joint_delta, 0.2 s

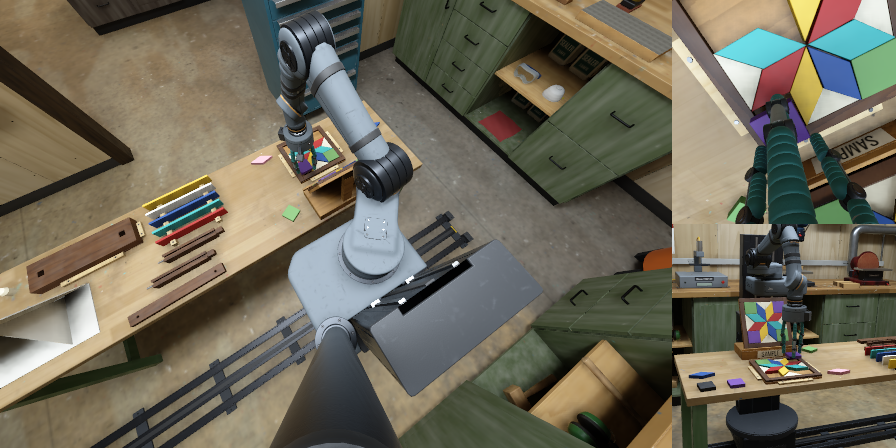R joints 40 -48 53 107 -6 24 -14, 542 -50 54, 0 0 -100, 27 -96 0, 64. Torso joints 812. Base. Camera -12 139 840, 31 -19 -93, -52 -85 0

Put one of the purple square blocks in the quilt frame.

R498504507492508505493494
